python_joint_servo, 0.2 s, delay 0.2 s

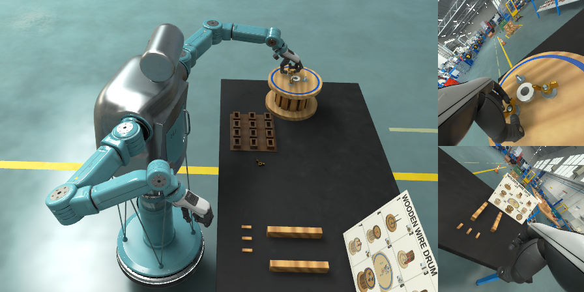R joints 105 104 -75 132 -94 75 -150, 364 -416 1105, 0 1 -100, 100 -1 0, 26, tips 16 18 124, 15 75 125, 6 43 74. L joints 93 86 -87 81 76 -55 24, 491 620 1006, 0 0 -100, -91 -41 0, 15, tips 17 -25 107, 17 -69 108, 7 -42 70. Torso joints 309. Base. Camera 616 -1130 2157, -19 70 -69, 96 28 2
right.servo_j([1.830, 1.820, -1.313, 2.312, -1.645, 1.308, -2.614])
right.gripper.move(0.026)
right.move_thumb(0.016, 0.018, 0.124)
right.move_index(0.015, 0.075, 0.125)
right.move_middle(0.006, 0.043, 0.074)
left.servo_j([1.626, 1.496, -1.519, 1.412, 1.319, -0.954, 0.424])
left.gripper.move(0.015)
left.move_thumb(0.017, -0.025, 0.107)
left.move_index(0.017, -0.069, 0.108)
left.move_middle(0.007, -0.042, 0.070)
torso.move(0.309)
base.move(0.000, 0.000, 0.000)

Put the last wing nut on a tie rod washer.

right.gripper.move(0.025)
right.move_thumb(0.015, 0.018, 0.124)
left.servo_j([1.662, 1.495, -1.477, 1.411, 1.321, -1.028, 0.402])
left.gripper.move(0.016)
left.move_middle(0.006, -0.043, 0.074)
